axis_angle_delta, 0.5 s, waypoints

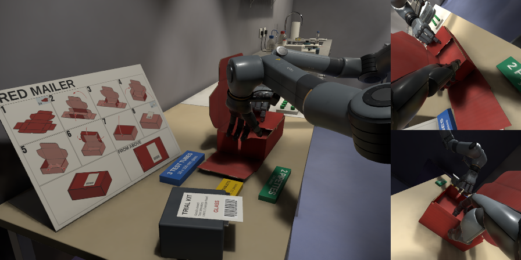R 558 -156 57, 2 31 -95, 6 95 31, 17, tips 17 24 123, 26 70 125, 6 46 72, -13 40 63. L 571 119 65, 19 23 -95, -8 97 22, 0, tips 66 -95 80, 27 -81 105, 6 -84 111, -16 -79 106. Base. Camera 354 867 404, 39 -85 -36, -91 -41 -1

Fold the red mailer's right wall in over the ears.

right position: 0.1 -0.3 -1.1; rotation: -1.00 0.10 0.01 23.0; gripper: 0.8; thumb: 0.0 0.4 -0.1; index: 0.0 -0.7 -0.2; middle: 0.0 -0.2 0.0; ring: 0.0 0.0 0.0
left position: 0.1 0.1 -1.0; rotation: 0.90 0.41 0.13 2.0; thumb: 0.0 0.0 0.0; index: 0.0 -0.1 0.1; middle: 0.0 -0.2 0.1; ring: 0.0 0.0 0.0
base: 0.0 0.0 0.0
